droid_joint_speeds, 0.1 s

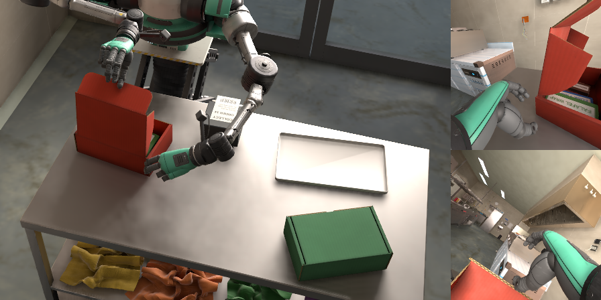R joints 127 25 -97 116 24 -85 97, 566 32 305, 79 4 -62, 62 2 79, 70, tips 15 4 123, 24 89 125, 6 89 125, -9 40 66, -21 40 60. L joints 88 39 -72 52 131 -73 -35, 630 175 74, -30 -49 -82, -67 72 -18, 55, tips 15 -12 124, 24 -82 125, 6 -82 125, -10 -40 66, -21 -39 59. Torso joints 202. Base. Camera 1795 602 1474, -67 -14 -73, -25 97 5

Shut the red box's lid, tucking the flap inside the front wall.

[0.00, 0.00, 0.00, 0.00, 0.00, 0.00, 0.00, 0.26, 0.000, 0.000, 0.000, 0.000, 0.000, 0.000, 0.000, 0.000, 0.000, 0.000, 0.000, 0.000, 0.000, 0.000, 0.000, 0.09, -0.31, -0.06, -0.32, -0.23, -0.23, -0.56, 0.41, 0.000, 0.000, 0.000, 0.000, 0.000, 0.000, 0.000, 0.000, 0.000, 0.000, 0.000, 0.000, 0.000, 0.000, 0.000, 0.000, 0.000, 0.000, 0.00]
